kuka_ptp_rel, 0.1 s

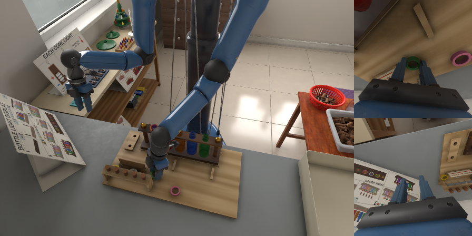R joints 38 1 114 8 -105 -36, 399 -429 197, 21 1 -98, -1 100 0, 33. L joints -30 28 46 3 -62 -16, 539 -68 29, 14 -15 -98, 71 71 0, 37. Torso joints 774. Base. Camera 936 157 855, -65 -20 -74, -26 96 -3

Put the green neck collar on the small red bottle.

L: PTP_REL {A1 -0.15, A2 -1.48, A3 5.07, A4 -0.12, A5 -3.58, A6 0.38}
L: GRIP(0.0)
